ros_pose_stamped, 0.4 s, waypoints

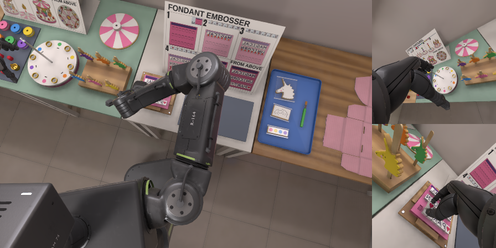R 461 -95 69, 0 0 -100, 94 -35 0, 8, tips 13 25 104, 13 52 106, 5 38 53, -8 36 47, -18 35 43. L 511 206 349, 0 0 -100, -100 0 0, 81, tips 13 10 103, 18 -89 104, 3 -90 105, -11 -90 102, -24 -88 86. Base. Camera 140 -239 909, 20 -2 -98, -17 -99 -1
right_pose: {position: {x: 0.4611, y: -0.0953, z: 0.0693}, orientation: {x: -0.822, y: -0.570, z: 0.001, w: 0.003}}
right_gripper: {position: 0.0076}
right_thumb: {thumb_x: 0.0129, thumb_y: 0.0247, thumb_z: 0.1043}
right_index: {index_x: 0.0128, index_y: 0.0521, index_z: 0.1057}
right_middle: {middle_x: 0.0050, middle_y: 0.0377, middle_z: 0.0526}
right_ring: {ring_x: -0.0084, ring_y: 0.0355, ring_z: 0.0475}
right_little: {little_x: -0.0183, little_y: 0.0345, little_z: 0.0431}
left_pose: {position: {x: 0.5110, y: 0.2057, z: 0.3490}, orientation: {x: 0.707, y: -0.707, z: -0.001, w: 0.001}}
left_gripper: {position: 0.0806}
left_thumb: {thumb_x: 0.0126, thumb_y: 0.0103, thumb_z: 0.1033}
left_index: {index_x: 0.0178, index_y: -0.0890, index_z: 0.1043}
left_middle: {middle_x: 0.0033, middle_y: -0.0895, middle_z: 0.1052}
left_ring: {ring_x: -0.0106, ring_y: -0.0901, ring_z: 0.1021}
left_little: {little_x: -0.0237, little_y: -0.0879, little_z: 0.0857}
base: {forward: 0.0000, left: 0.0000, turn_left: 0.000}

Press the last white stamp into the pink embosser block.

right_pose: {position: {x: 0.4641, y: -0.0859, z: 0.0544}, orientation: {x: -0.839, y: -0.543, z: 0.001, w: 0.001}}
right_gripper: {position: 0.0000}
right_thumb: {thumb_x: 0.0143, thumb_y: 0.0376, thumb_z: 0.1003}
right_index: {index_x: 0.0149, index_y: 0.0385, index_z: 0.1013}
right_middle: {middle_x: 0.0049, middle_y: 0.0377, middle_z: 0.0526}
right_ring: {ring_x: -0.0085, ring_y: 0.0350, ring_z: 0.0477}
right_little: {little_x: -0.0176, little_y: 0.0338, little_z: 0.0439}
left_pose: {position: {x: 0.5106, y: 0.2052, z: 0.3496}, orientation: {x: 0.707, y: -0.707, z: -0.001, w: 0.001}}
base: {forward: 0.0001, left: 0.0001, turn_left: 0.000}
